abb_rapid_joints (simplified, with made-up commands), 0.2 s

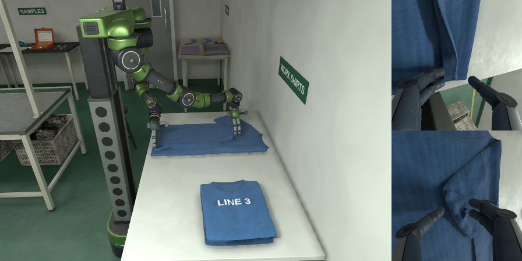R joints -29 42 43 9 -76 115, 640 31 46, 7 -47 -88, 0 -88 47, 45, tips 0 -32 145, 12 30 147, -12 30 147. L joints -65 -36 121 56 -28 118, 145 -86 46, 0 -50 -86, 0 -86 50, 42, tips 0 30 145, 12 -30 146, -12 -29 146. Torso joints 655. Base. Camera 373 -1507 927, 1 87 -49, 100 -2 -3
T_ROB_R: MoveAbsJ [-28.5,42.1,42.8,9.1,-76.3,114.6], v10, fine, tool0;
T_ROB_R: g_MoveTo 44.7;
T_ROB_R: Set_thumb [0.0,-31.5,145.4];
T_ROB_R: Set_index [11.5,30.3,146.6];
T_ROB_R: Set_middle [-11.5,30.3,146.6];
T_ROB_L: MoveAbsJ [-65.1,-36.0,120.8,56.3,-28.2,117.8], v10, fine, tool0;
T_ROB_L: g_MoveTo 42.2;
T_ROB_L: Set_thumb [0.0,30.0,145.2];
T_ROB_L: Set_index [11.5,-29.7,146.4];
T_ROB_L: Set_middle [-11.5,-29.1,146.4];
Set_torso [655.5];
Set_base [0.0,0.0,0.0];

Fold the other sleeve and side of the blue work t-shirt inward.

T_ROB_R: MoveAbsJ [-28.9,42.7,41.8,9.1,-75.9,114.9], v20, fine, tool0;
T_ROB_R: g_MoveTo 44.4;
T_ROB_R: Set_thumb [0.0,-31.6,145.6];
T_ROB_R: Set_index [11.5,30.2,146.7];
T_ROB_R: Set_middle [-11.5,30.4,146.9];
T_ROB_L: MoveAbsJ [-64.7,-36.6,121.3,57.0,-28.5,117.1], v20, fine, tool0;
T_ROB_L: g_MoveTo 42.0;
T_ROB_L: Set_thumb [0.0,29.8,145.3];
T_ROB_L: Set_index [11.5,-29.8,146.3];
T_ROB_L: Set_middle [-11.5,-29.5,146.3];
Set_base [0.0,-0.1,0.0];
